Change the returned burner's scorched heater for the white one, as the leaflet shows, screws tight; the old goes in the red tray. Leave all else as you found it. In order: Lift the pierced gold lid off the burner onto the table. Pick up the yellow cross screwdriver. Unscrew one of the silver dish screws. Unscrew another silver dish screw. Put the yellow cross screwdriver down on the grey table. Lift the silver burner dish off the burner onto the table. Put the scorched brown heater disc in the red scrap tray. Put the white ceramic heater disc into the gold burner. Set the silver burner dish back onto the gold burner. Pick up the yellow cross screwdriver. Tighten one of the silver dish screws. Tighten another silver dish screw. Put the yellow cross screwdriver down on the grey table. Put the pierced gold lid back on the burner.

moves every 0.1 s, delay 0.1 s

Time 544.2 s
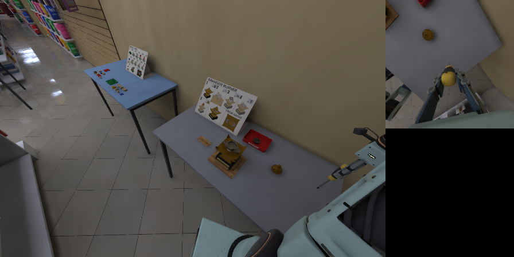C546 R650625318500600500586500551031e582521277

R486446508500470501500
R481449510500464501500
R475455513500458501500
R468469517500451500500e484489487
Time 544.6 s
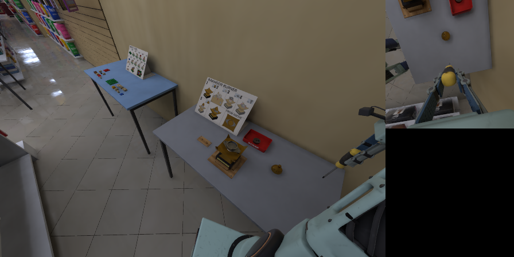C546 R643606322500600500553500585031e574514272

R463484519500447501500
R460494520500445501500
R459498522500445501500
R458500522500445501500
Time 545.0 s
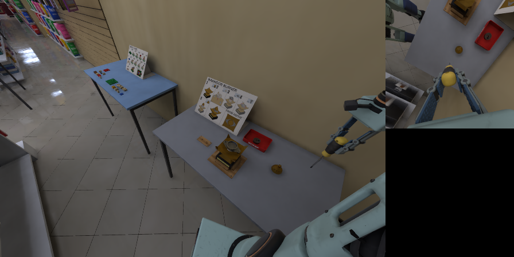C546 R626601330501600500474500597031e567510268

R458500522500444501500
R458500521500444501500
R459500521500445501500
R459500521500445501500
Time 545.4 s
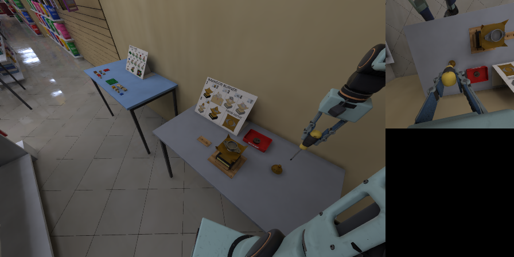C546 R608601339500600500411501546031e563509268

R459500521500444501500
R459500521500445501500
R460499521500445501500
R460500521500445501500e502502504
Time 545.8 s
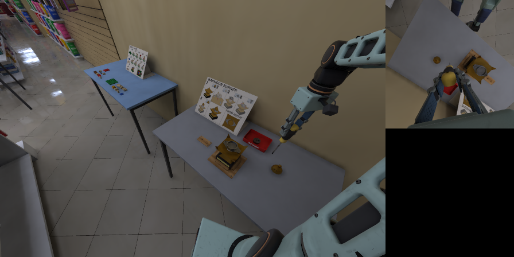C546 R587601349500600499411500455031e560509269

R459500521501445501500e504503506
R459500521501445501500
R459499522500445501500
R459500522500445501500
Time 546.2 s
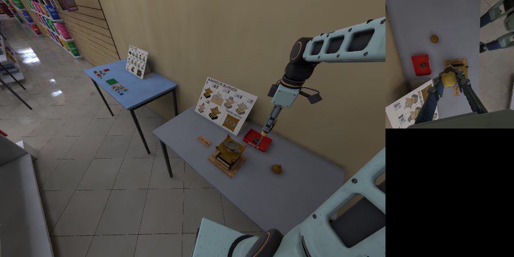C546 R569601359500600499473499404031e562510273

R460500522501445501500
R460500522501444501500
R460501522501444500500
R462504521500447500500
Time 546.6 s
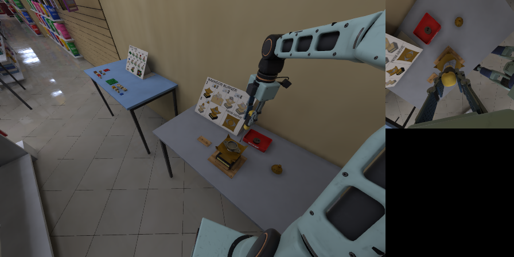C546 R554602367500600500544500410031e565514282

R465508519500452500500e510516525
R475514514501464501500
R485517508501475501500
R493512503501487501500
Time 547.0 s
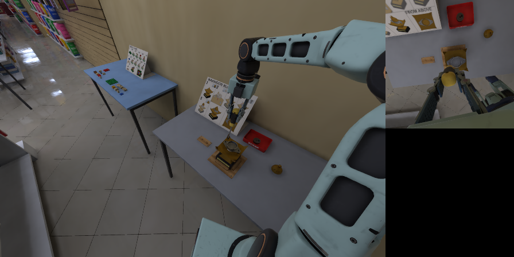C546 R542608373500600500587500450031e568521291

hold
hold
hold
hold
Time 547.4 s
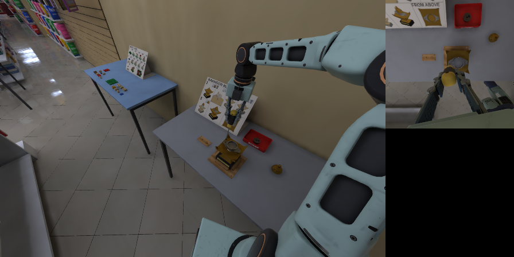C546 R542608373500600500587500451031e568521291

R499503499
R499506498
R500508499
R500508499499504500500
R500506499499525500500
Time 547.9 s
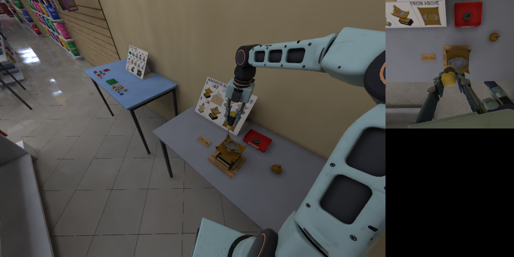C546 R542611373500600500587500450031e569521291

R500503499500547500500
R499503499500558500500
R499503499499561500500
R499503500499560500500
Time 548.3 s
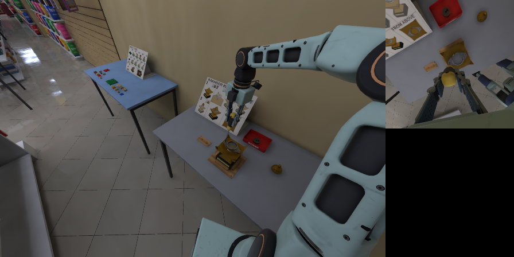C546 R542611373500600501536501407031e562518290

R499504500499561500500
R498504500499561500500
R498504500500561500500
R498504500500561500500
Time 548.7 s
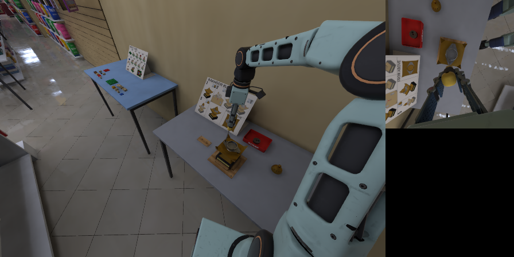C546 R542611373500600500450500414031e555516290

R499504500500561500500e491499501
R499504501500560500500
R500504501500560500500
R500504501500560500500
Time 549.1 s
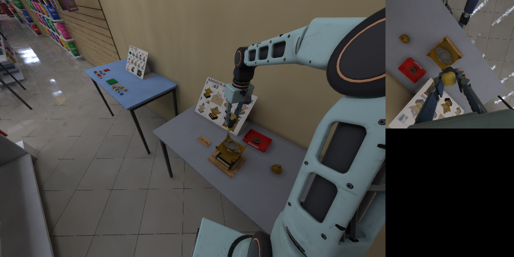C546 R541611373500600500400500496031e550515290

R500504501500561500500
R500504501500561500500
R500504501500561500500
R500504501500561499500
